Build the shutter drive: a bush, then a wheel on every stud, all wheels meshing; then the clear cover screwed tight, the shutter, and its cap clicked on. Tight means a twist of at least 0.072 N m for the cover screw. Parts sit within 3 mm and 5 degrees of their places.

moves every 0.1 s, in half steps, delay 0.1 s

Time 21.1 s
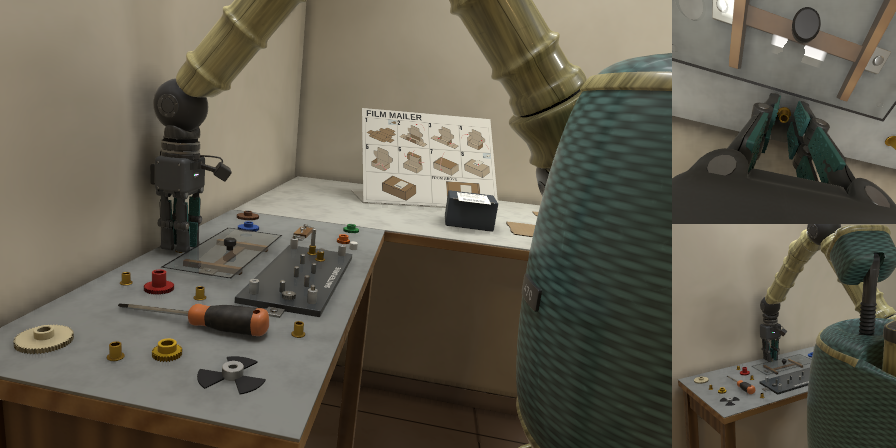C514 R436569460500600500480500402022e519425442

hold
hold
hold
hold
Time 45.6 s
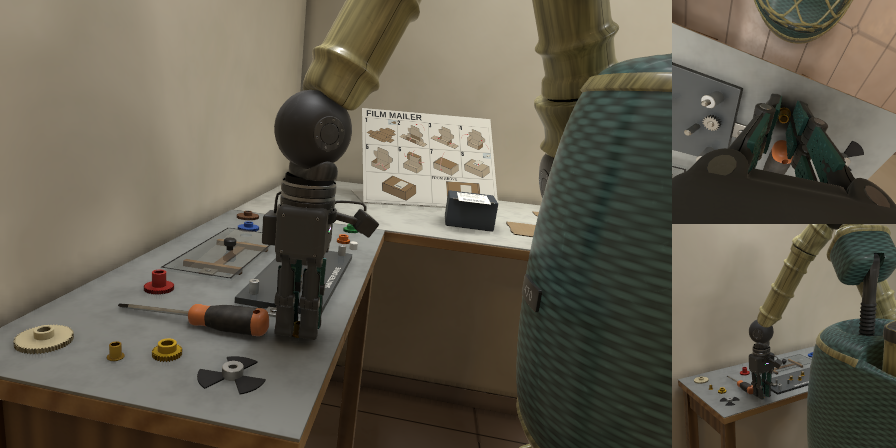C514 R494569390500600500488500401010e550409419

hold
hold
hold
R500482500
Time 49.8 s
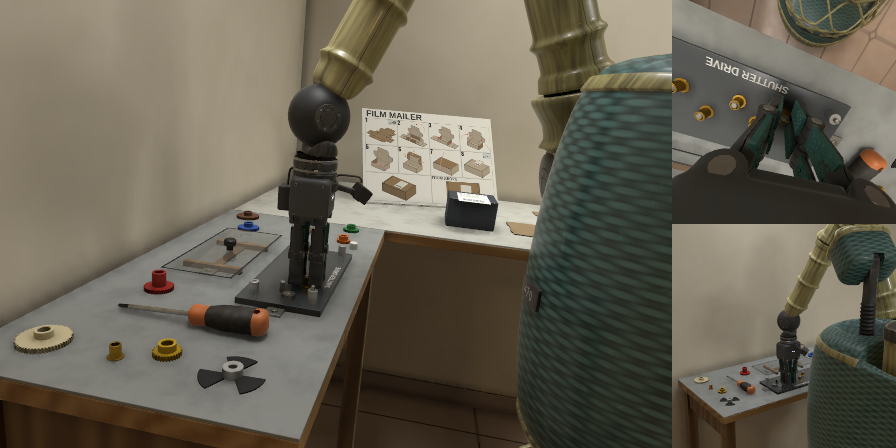C514 R494566425500600500488500401014e553405443

R500494498
R500478498
R498460498500500500516
R493440491
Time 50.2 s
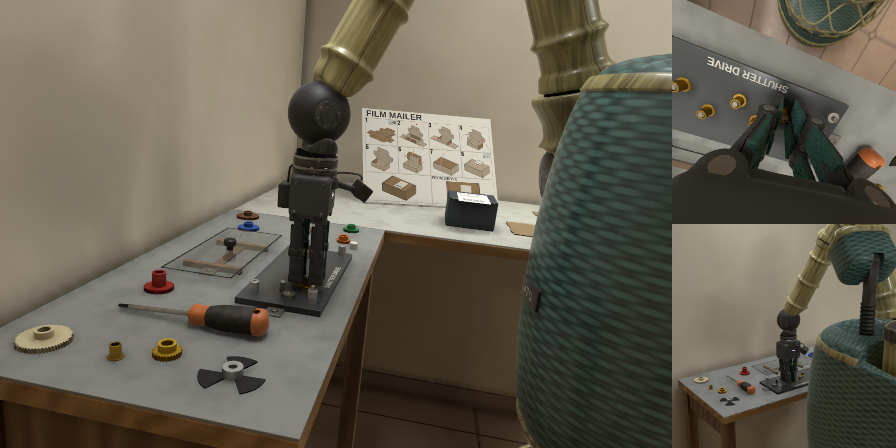C514 R494564425500600500488500401014e555404444

R481434477
R464452456
R446474438
R436490428
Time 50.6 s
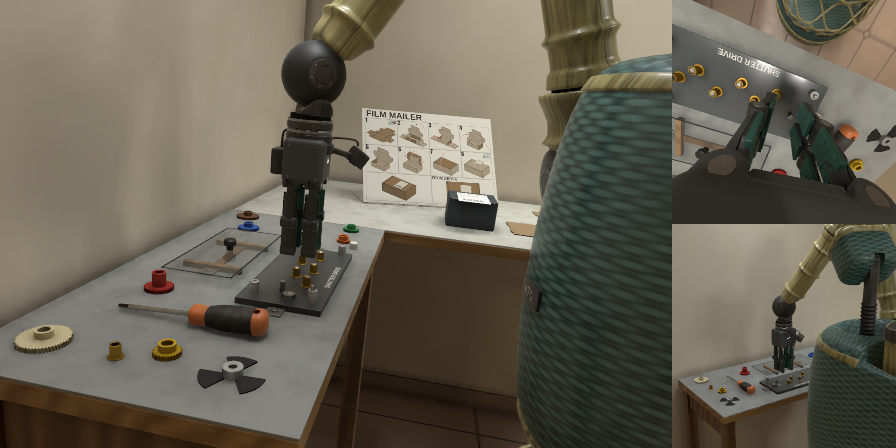C514 R490552420500600500488500401030e563401444

R432498423
R434500424
R435502422
R434502424500502500500
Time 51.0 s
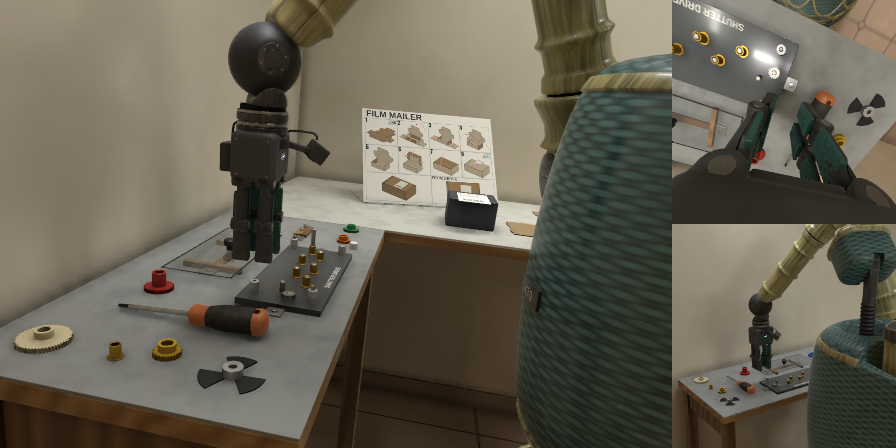C514 R476551404500600500488501401030e553405433

R434500424
R434500424e453530463
R434500424498500502500e443534486
R434502424e441534487
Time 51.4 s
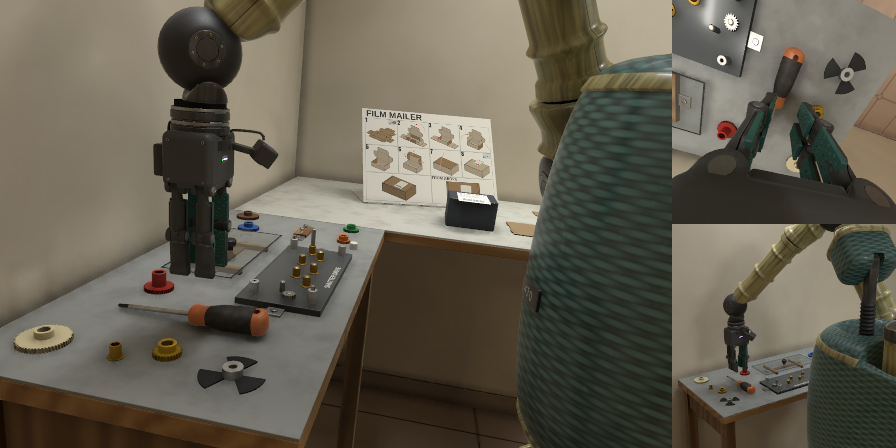C514 R462551387501600501487501401030e543412422

R439504431e446534484
R452510442e448534496
R465520461e458530500
R482530483e473522494
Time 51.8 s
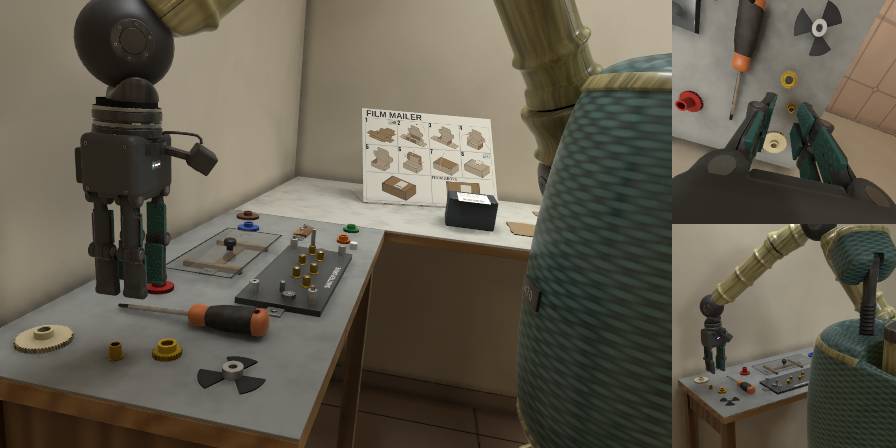C514 R449552371501600500487501401030e530420420

R497530495e485514494
Re494504497
R500504500
R500500500
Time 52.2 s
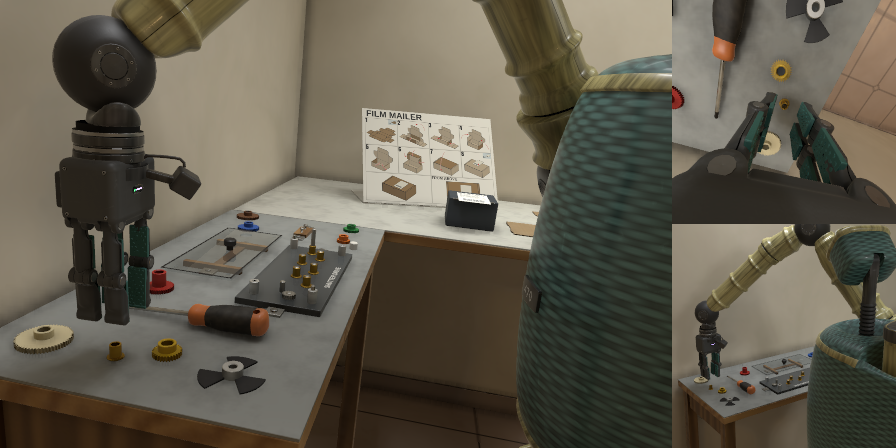C514 R447557369500600500487500401030e526423418

hold
R500504500500500500492
R500514500
R500528498
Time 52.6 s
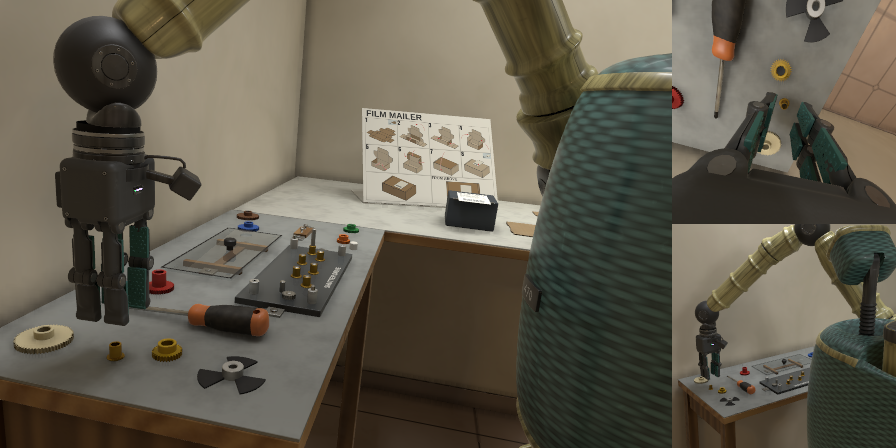C514 R447557369500600500487500401030e526423418

R500538498
R500540498
R500532500
R500522500
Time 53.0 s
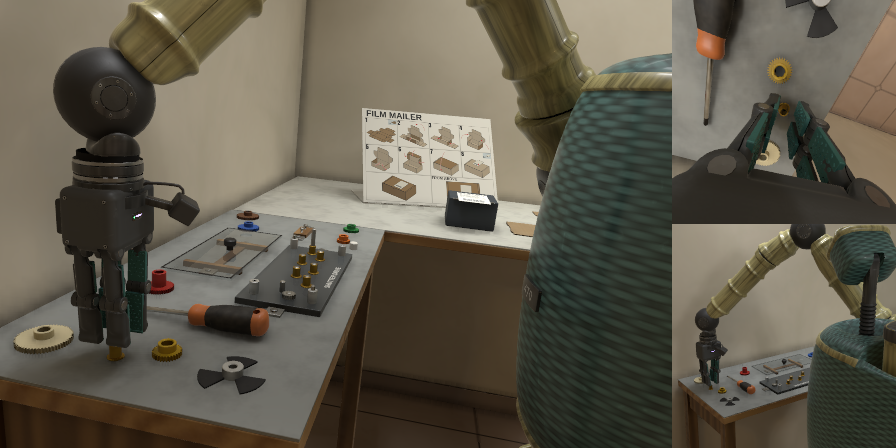C514 R447565369500600500487500401022e522426416

R500510500
hold
hold
R500500500500500500478
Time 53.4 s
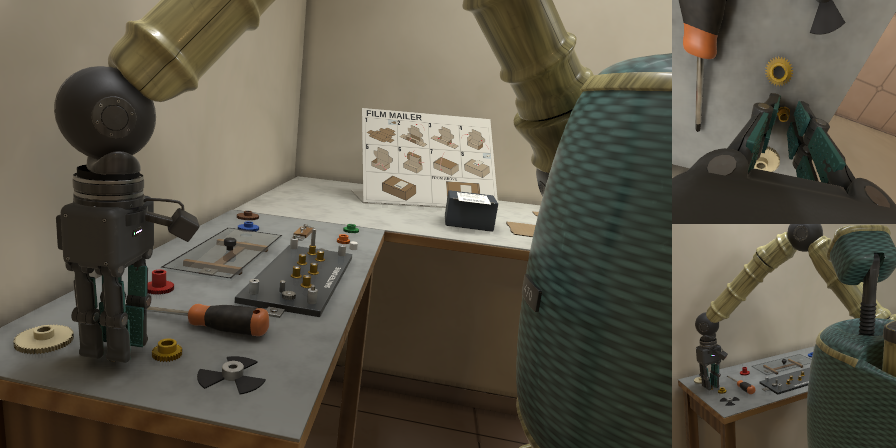C514 R447568369500600500487500401022e521428415

hold
hold
hold
hold
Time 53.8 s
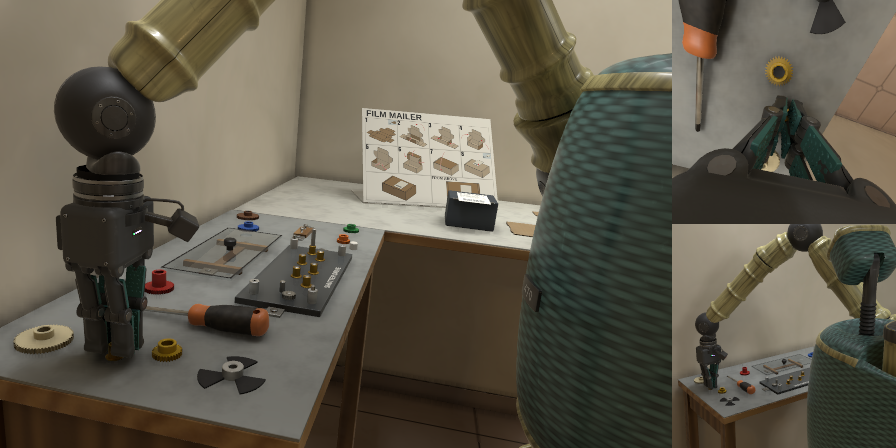C514 R446568369500600500487500401005e521428415

hold
hold
hold
R500480500
R502458500
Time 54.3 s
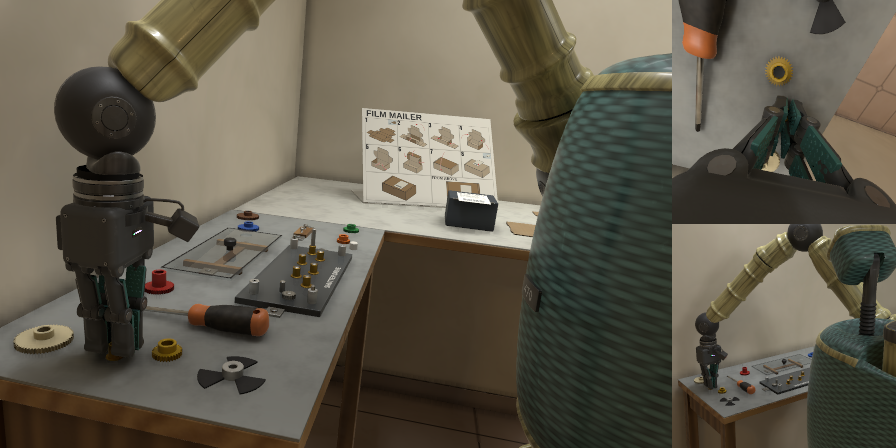C514 R446568369500600500487500401005e521428415

R507436505500498500500e529470524
R514428516500492500500e535464535
R529442539500484500500e539462550
R548464560500478500500e539462566
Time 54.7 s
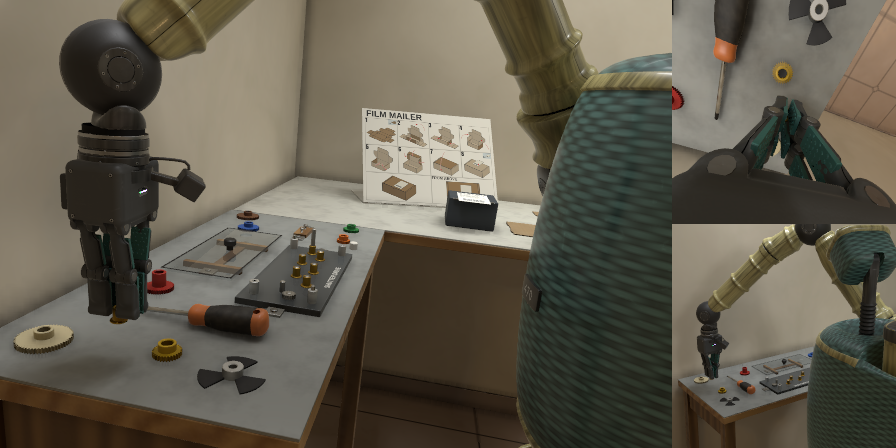C514 R448556370500600500490500401005e527422420

R560484573500474500500e538466574
R565494580500472498500e537470578
R567500581500472498500e537474580
R569500583502472498500e539476580
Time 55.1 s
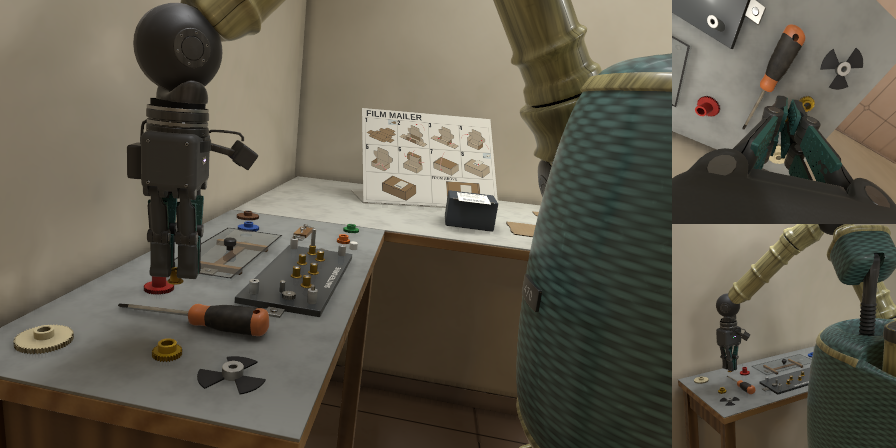C514 R458551383499600499506499400005e536414436

R567500582502472498500
R567500582502470498500
R567500582500474498500
R564504576500480498500
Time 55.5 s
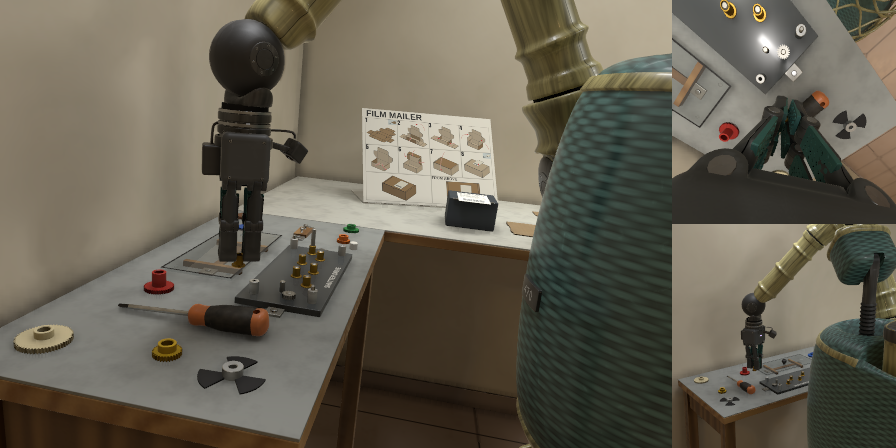C514 R475551403500600500530500405005e545409454

R550520560
R533538539502496500500
R515542520
R505536507
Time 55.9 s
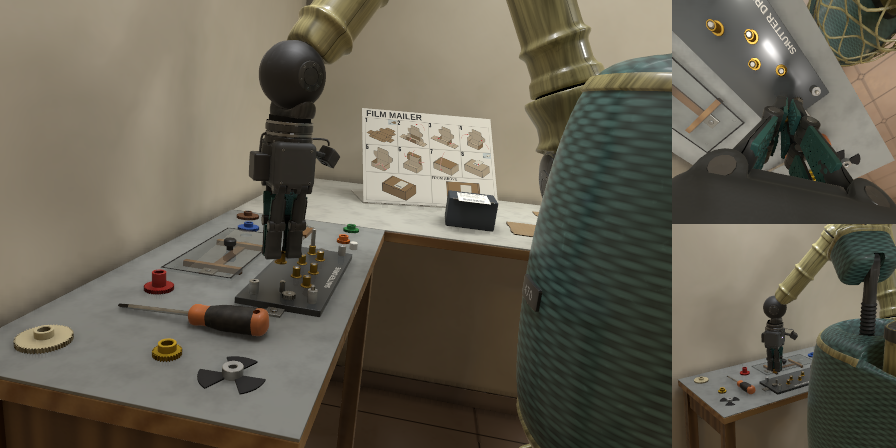C514 R485555417500600500539500408005e551408464

R500520500
hold
hold
hold
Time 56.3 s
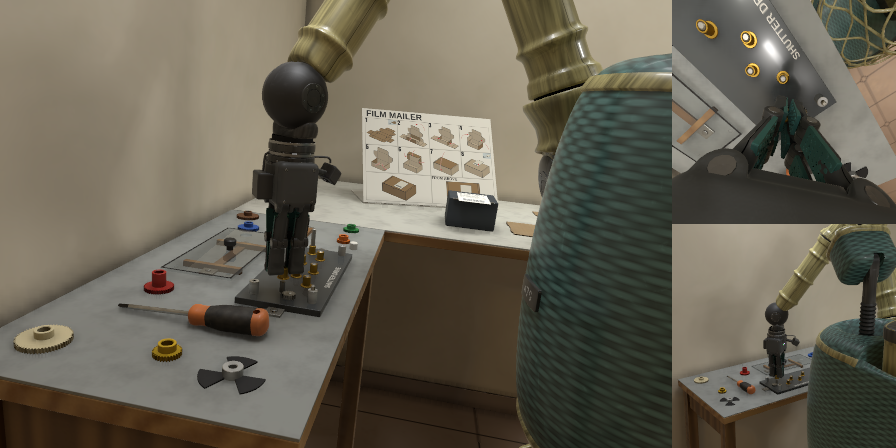C514 R486560418500600500539500408005e548409462

hold
R498502500
R498504500
R498508500
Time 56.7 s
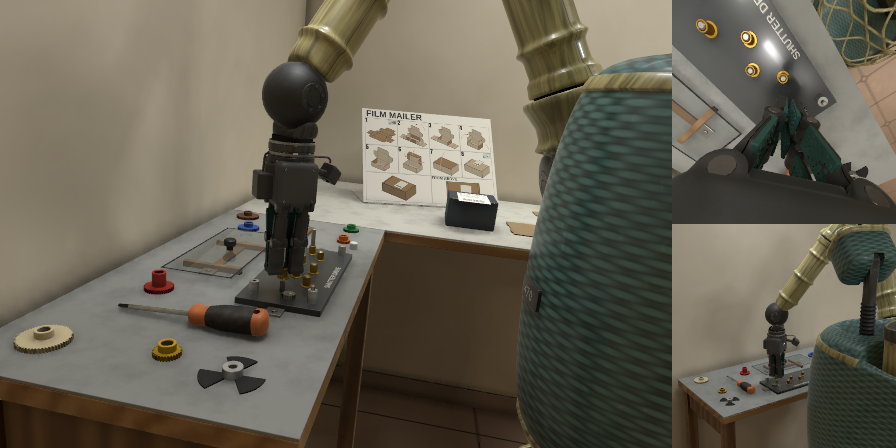C514 R486560418500600500539500408005e548409461

R500510500
R500512500
R500512498
R500512500
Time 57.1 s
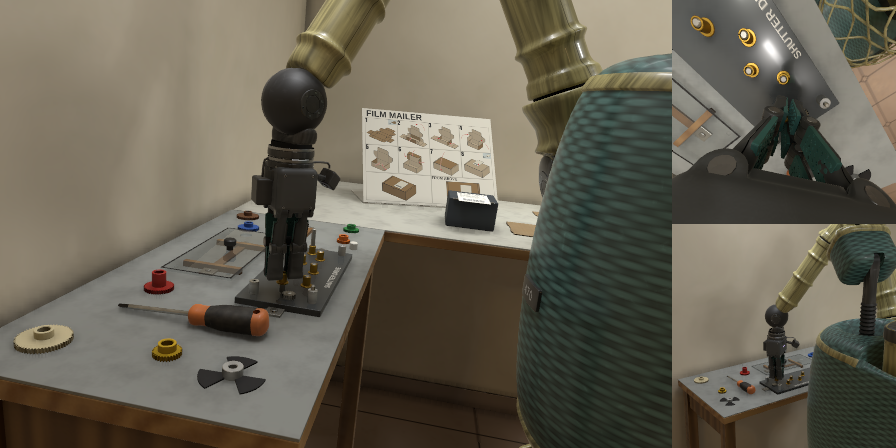C514 R486563418500600500539500408005e546409461

R500510500
R500510500
R500510500
R500506500
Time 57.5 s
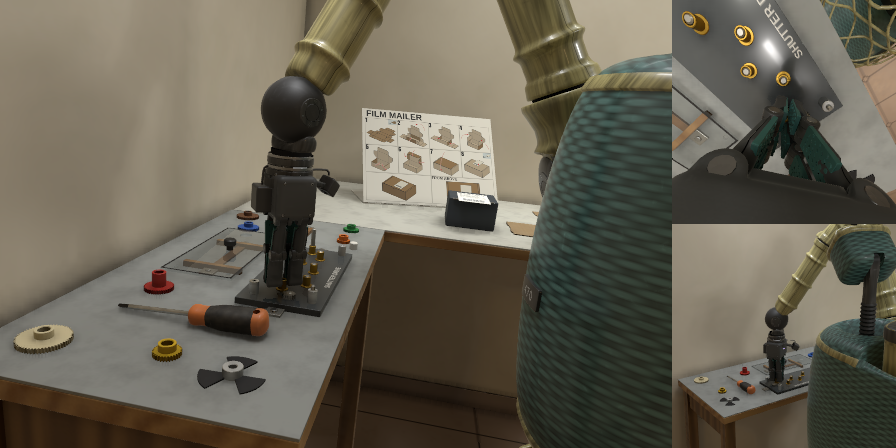C514 R486565418500600500539500408005e544410459

hold
hold
R500500500500500500510
R500500500500500500508
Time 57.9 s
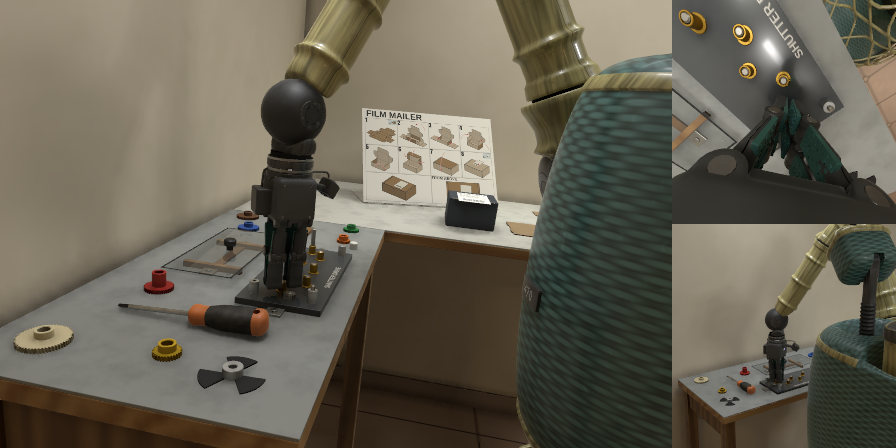C514 R486566418500600500539500408005e544410459

hold
R500500498
R500490498
R500472500
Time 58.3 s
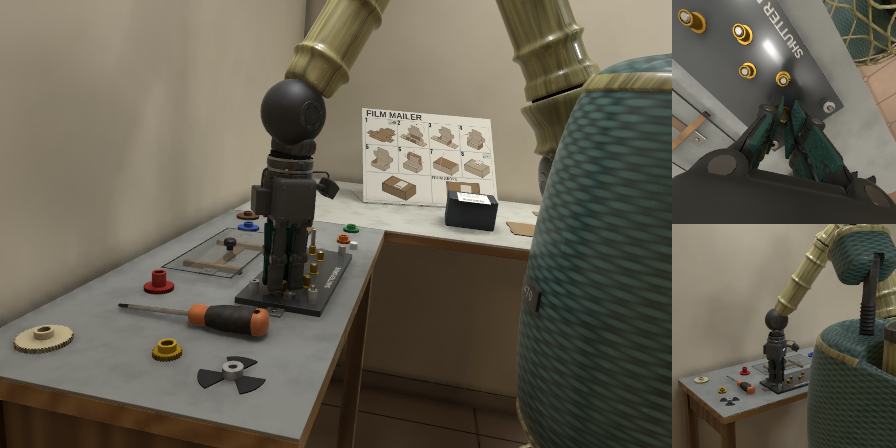C514 R486566418500600500539500408014e544410459

R503450507500500500524e537488536
R507434519
R512440544
R520464574
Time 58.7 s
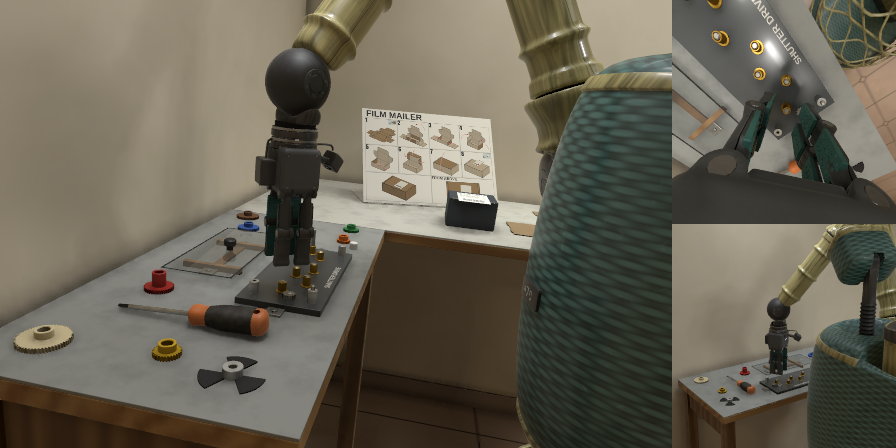C514 R487554421499600500540500408039e552408466

R527486593500500498500
R530496601
R529498603e554508573
R529500603e556510571
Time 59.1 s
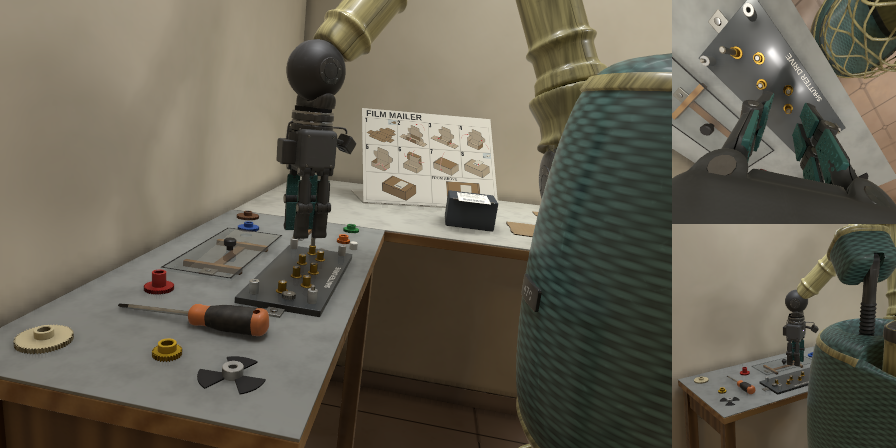C514 R492551441500600499539499408038e564407481

R525502589e548508556
R519502561
R514500542
R511498538e522522556
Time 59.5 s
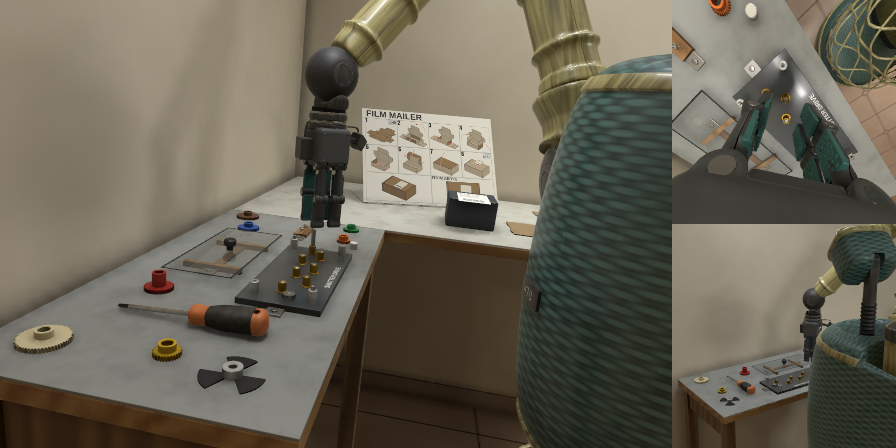C514 R497551457500600499539499408038e575409495

R511500538e523550606
R510502540e525572631
R510502540e527586633
R509500536e528596627
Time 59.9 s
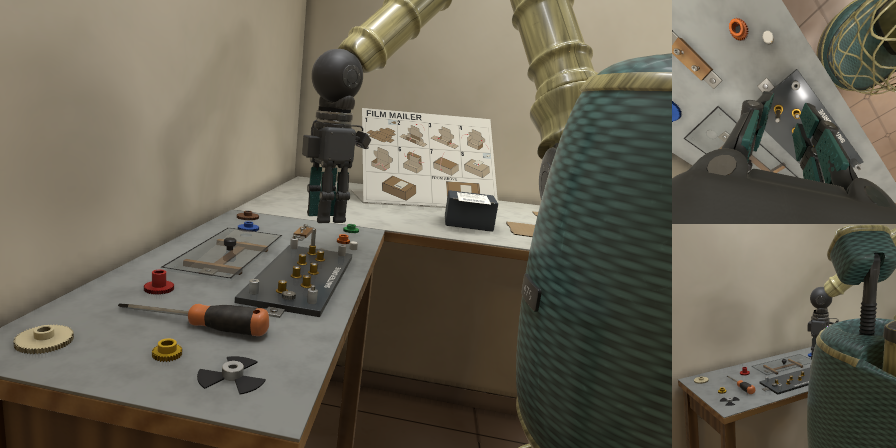C514 R500551467500600500539500408038e581419515

R511500538e527602617
R511500538e529608607
R511500538e528610599
R510500540e529620593
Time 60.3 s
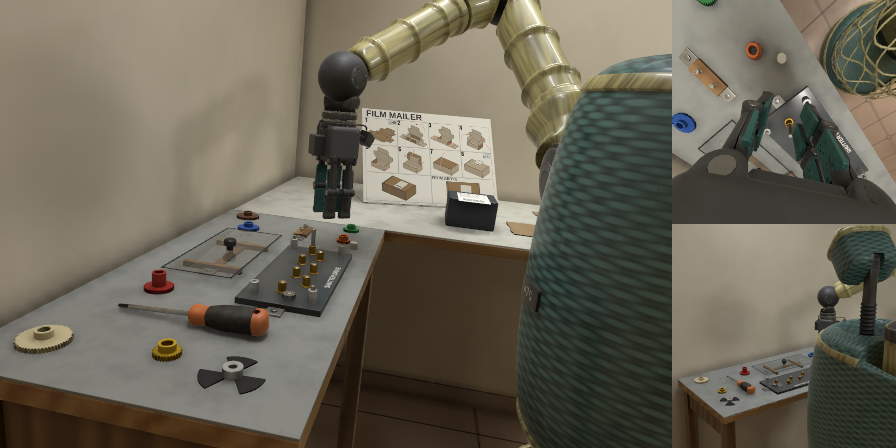C514 R502551475500600500539500408038e587441542

R512500542e530628585
R514502544e529632575
R512500544e529630565
R513500546e527630552
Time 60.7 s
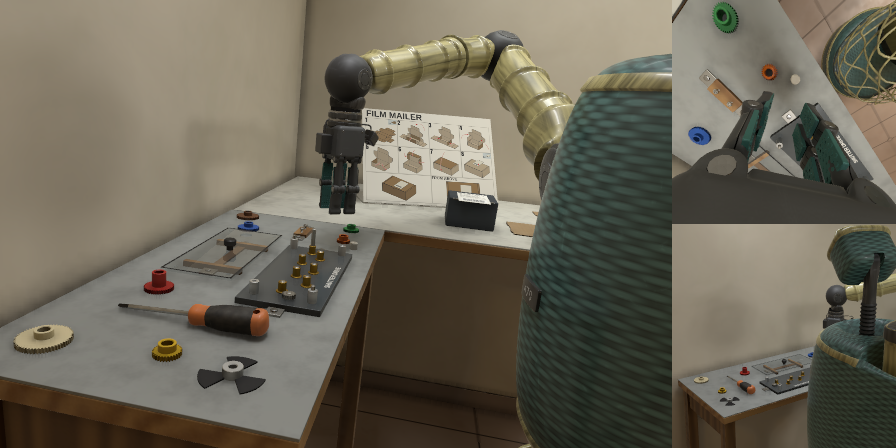C514 R505551486500600500539500408038e595470561

R515500553500498498500e530636545
R516500557e529640537
R516500557e525636526
R517500561e526638518
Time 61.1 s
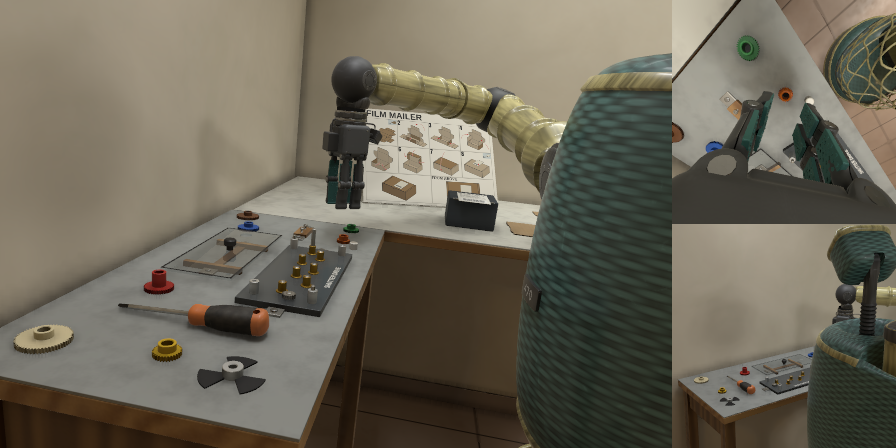C514 R508551498500600499539499408038e601501571

R520500570
R522502574
R520506570e531584494
R516516557e537556495
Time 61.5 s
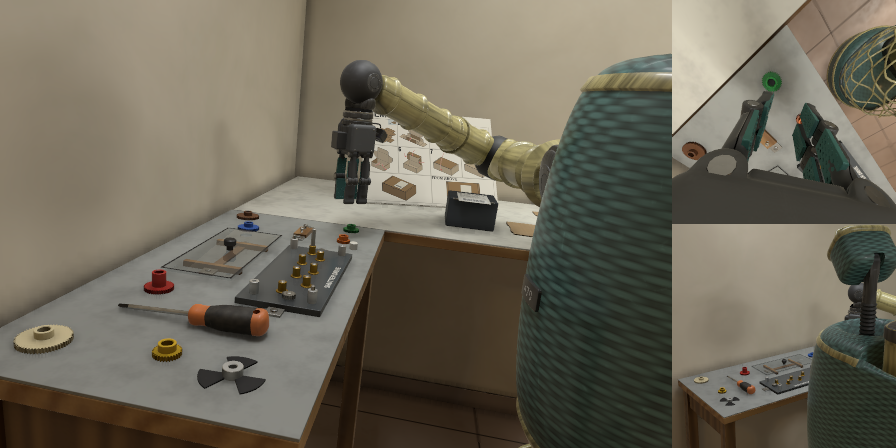C514 R512551514500600499539499408038e608531573

R510528532e529526496
R503532510e518510499
R500518500e504500499
Re502496500
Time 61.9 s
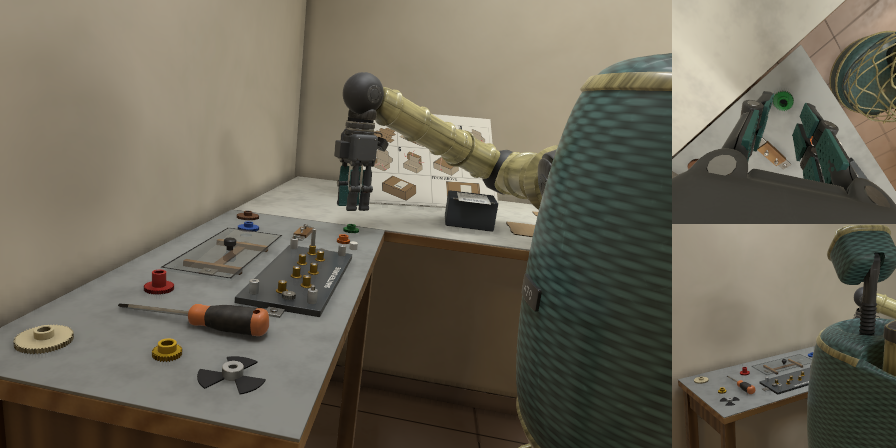C514 R514557520500600499539499408038e614540572

hold
hold
R500512500500500500492
R502524500
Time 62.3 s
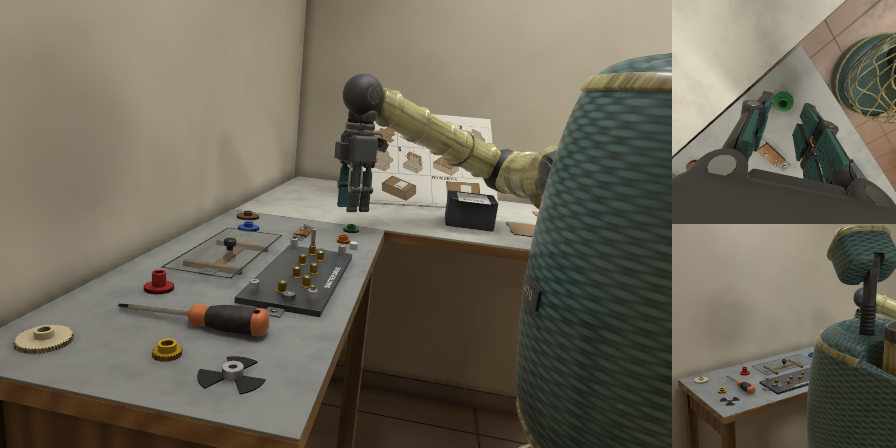C514 R514557520500600500539500408038e614539572

R502536502e518508499
R502540502
R502536498
R500526498
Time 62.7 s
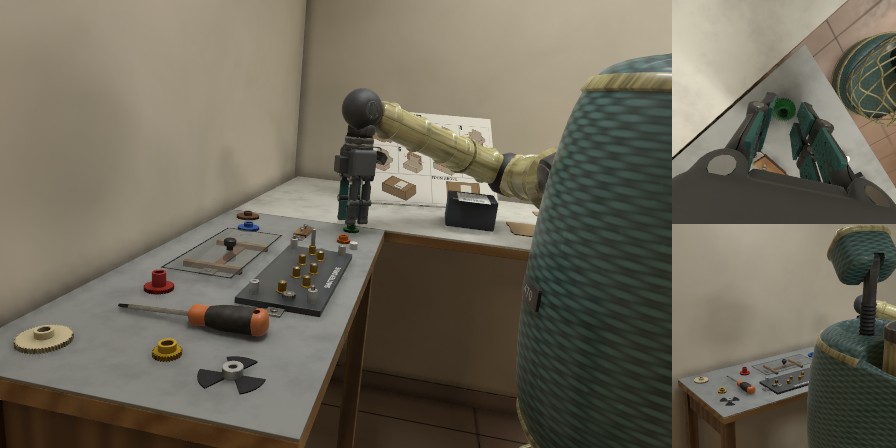C514 R515566521501600500539500408030e617541572

hold
R500502500
R500500500500500500470
hold
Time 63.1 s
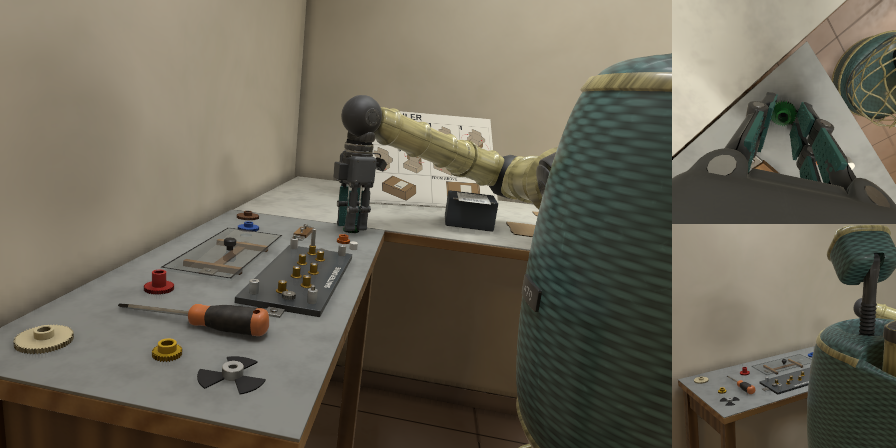C514 R515568521500600500539500408030e618543572

hold
hold
hold
hold
R500480498
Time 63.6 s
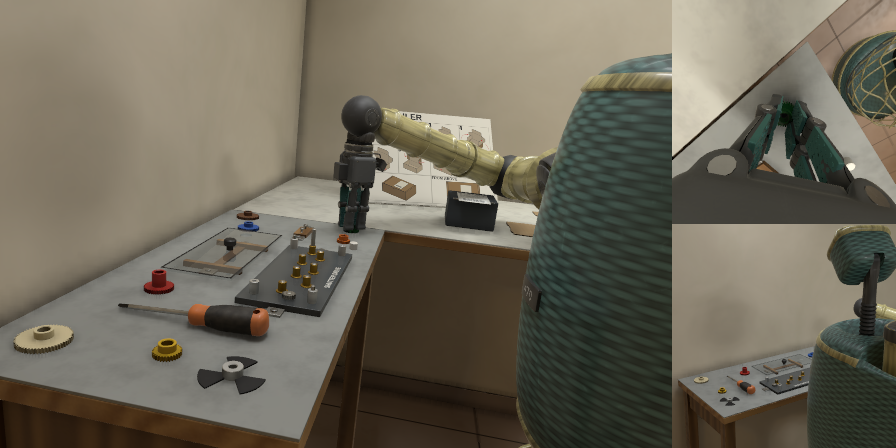C514 R515568521500600500539499408016e618543572

R498460498
R497438492
R497428481
R490438458502500500500
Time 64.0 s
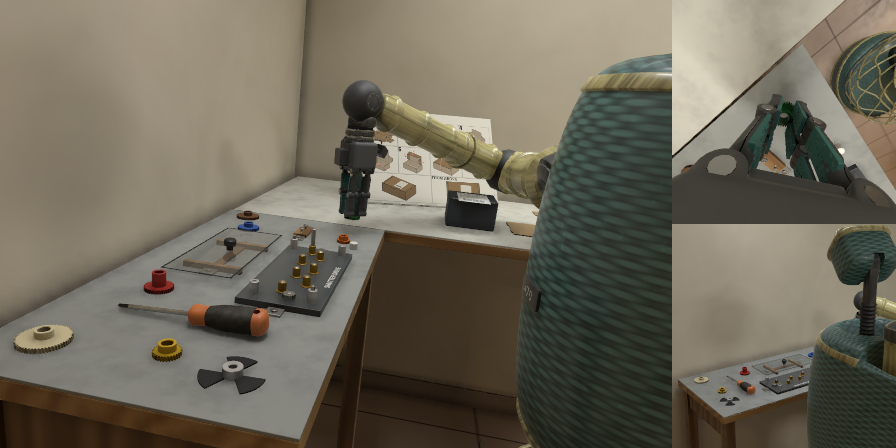C514 R514558520500600500539500408016e616539572

R482460433
R475480411
R472494401
R472500399
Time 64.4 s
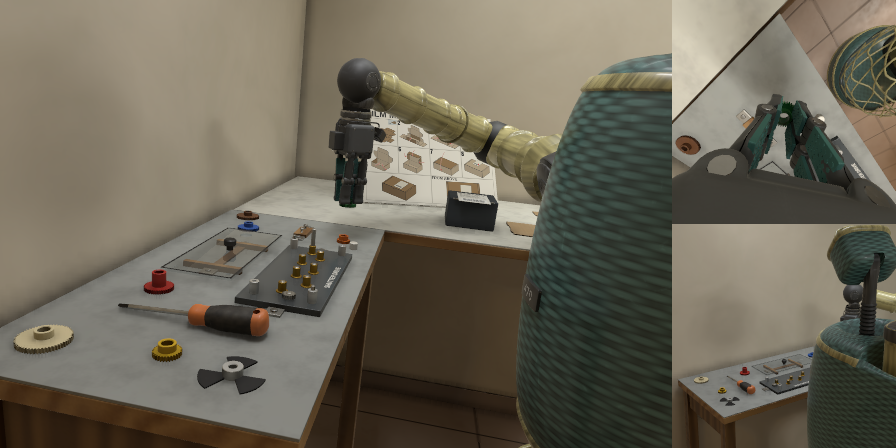C514 R510551504500600501539501408016e605522574

R472502399e425404487
R472502399e416408478
R472500399
R472500399
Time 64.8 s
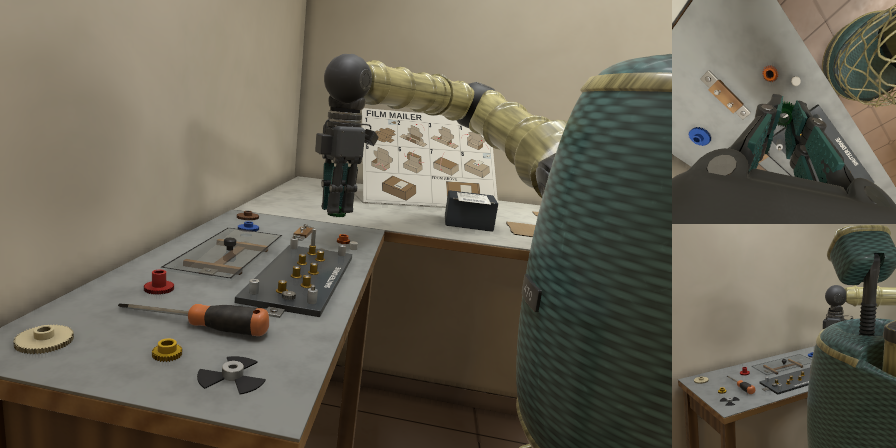C514 R504551482500600501539501408016e588500570

R472500399
R472500399e405422448
R472500399e405432444
R472502401e406436438
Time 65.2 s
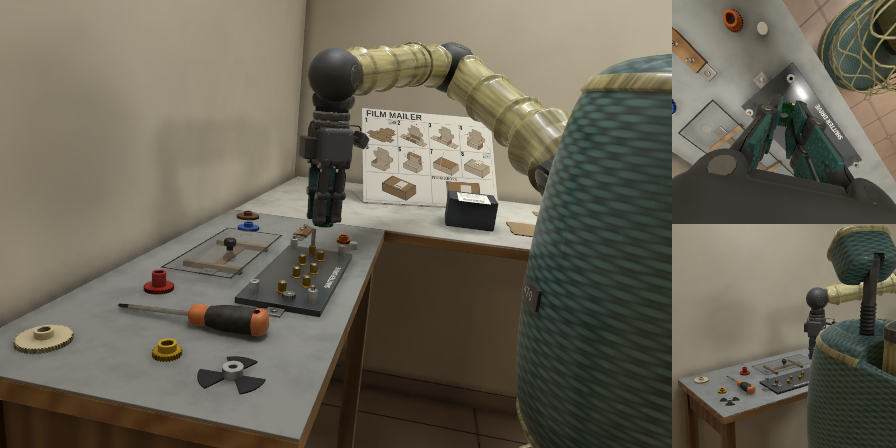C514 R498551460500600501539501408016e567479560

R470500401e407440430
R470500399e408446424
R472502399e413452421
R472500399e415460417
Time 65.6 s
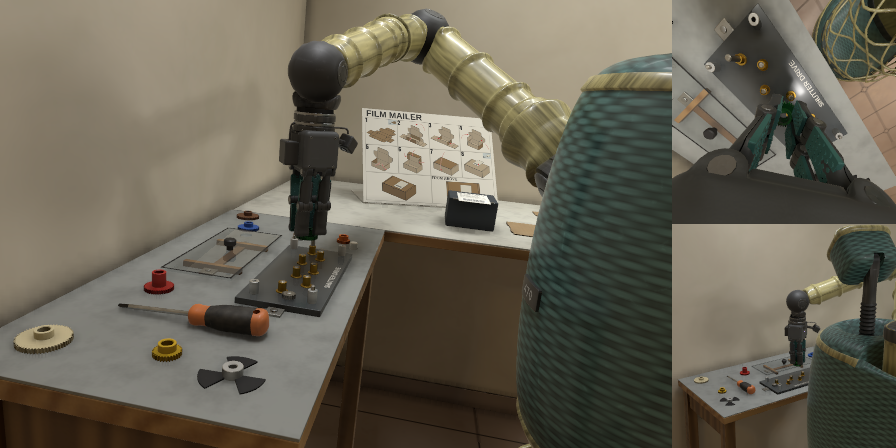C514 R492551438501600501539501408016e546465544

R472504403e421468420
R477522424e433484434
R485540447e446500454
R492544475e465510477
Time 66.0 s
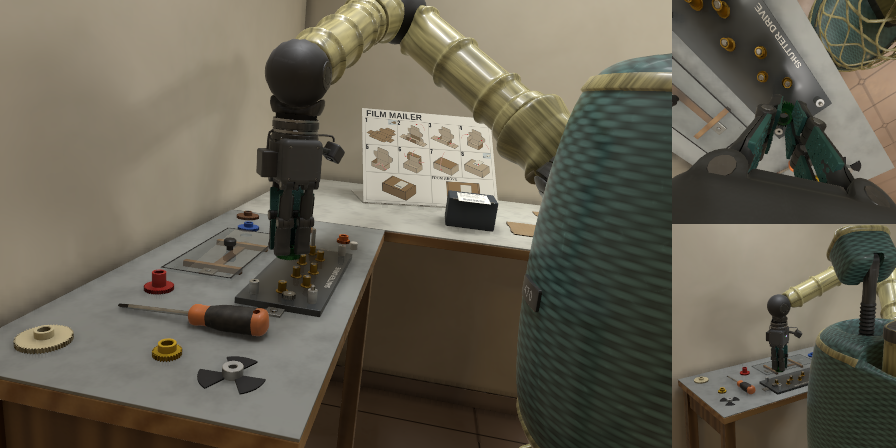C514 R487554420501600501540501408016e529458527

R497538493e481512491
R500522500e492510499
hold
hold
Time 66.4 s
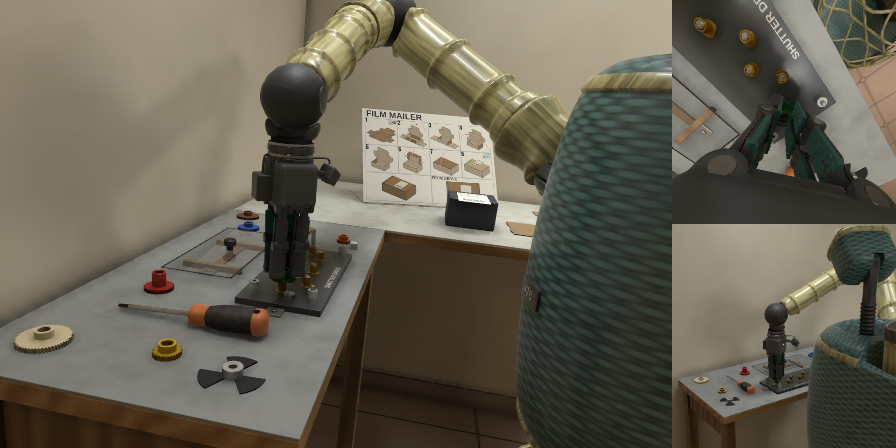C514 R486561418500600500540500408016e524459523

hold
R500502500
R498504502
R498508500
R500508500
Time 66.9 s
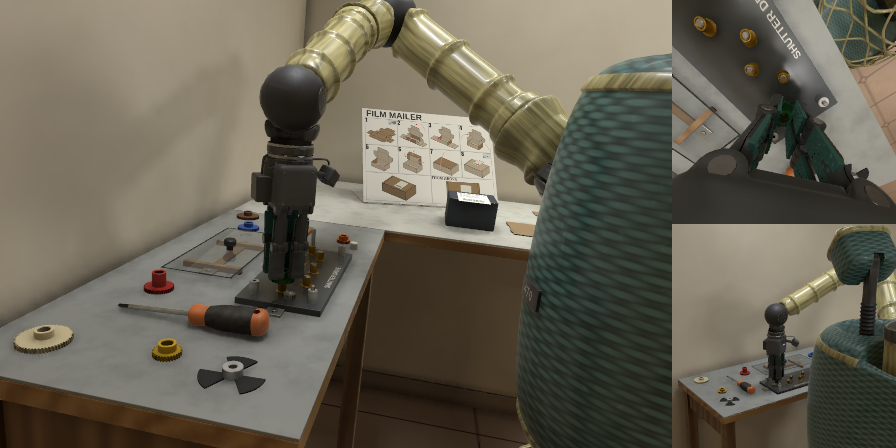C514 R486561418500600500540500408016e523460524

R500510500
R500510500
R500510498
R500508498
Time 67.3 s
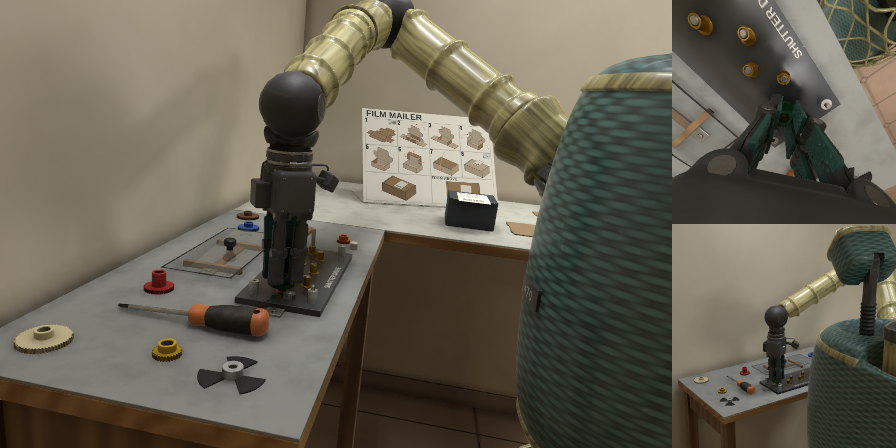C514 R486563418500600500540500408016e523460523

R500508500
R500508500
R500506500
hold
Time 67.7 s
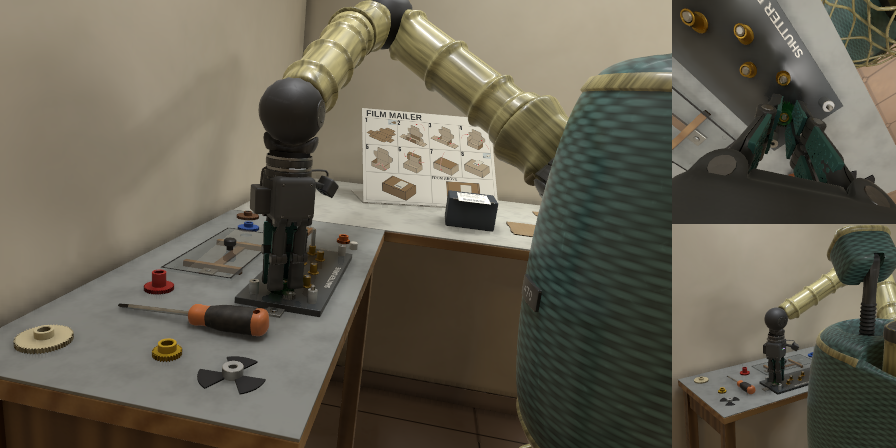C514 R486565418500600500539500408016e522461523

hold
R500500500500498500510
R500500500500498500508
hold
hold
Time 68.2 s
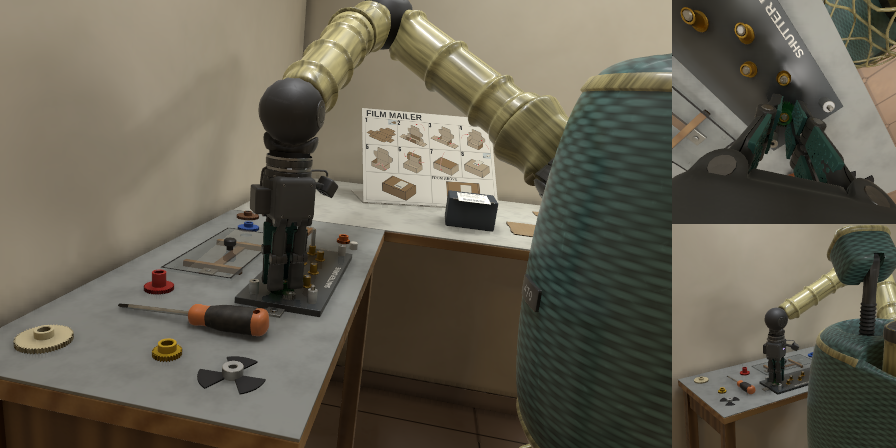C514 R486565418500600500540500408016e522461523

hold
hold
hold
hold
R500492498
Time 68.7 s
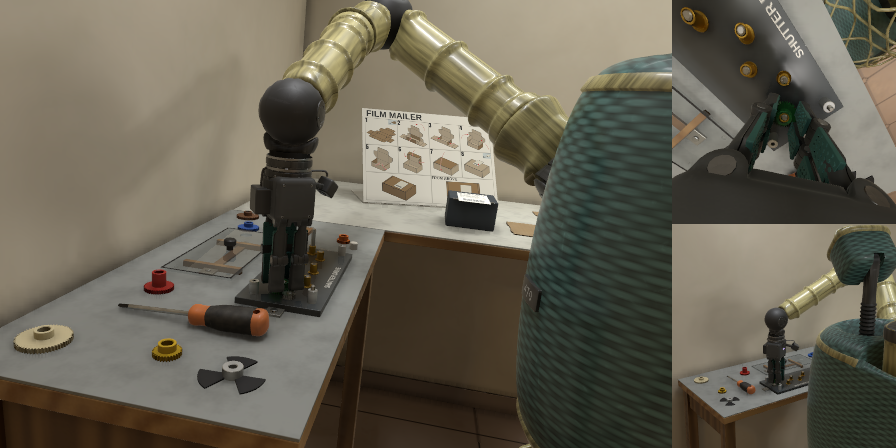C514 R486565418500600500540500408024e522461523

R500474498e508494503
R495454495502500500514e512488502
R485438490e511480494
R467444475500500500500
